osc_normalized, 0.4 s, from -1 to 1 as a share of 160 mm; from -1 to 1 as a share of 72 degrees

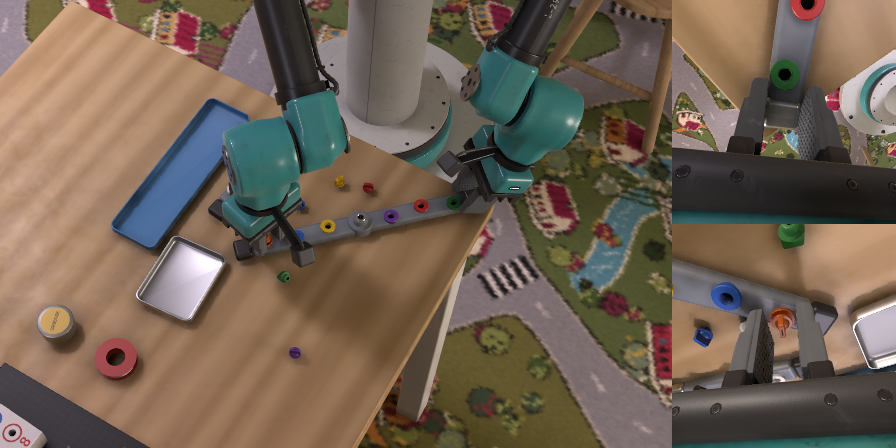R 778 -117 36, 0 0 -100, 79 -62 1, 22. L 666 160 22, 16 -37 -91, -93 -38 0, 27. Camera 1473 47 1301, -50 -5 -87, -13 99 2

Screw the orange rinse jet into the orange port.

[0.000, 0.000, 0.000, 0.000, 0.001, 0.627, 0.53, 0.000, 0.000, 0.000, 0.000, 0.000, 0.000, 1.00]
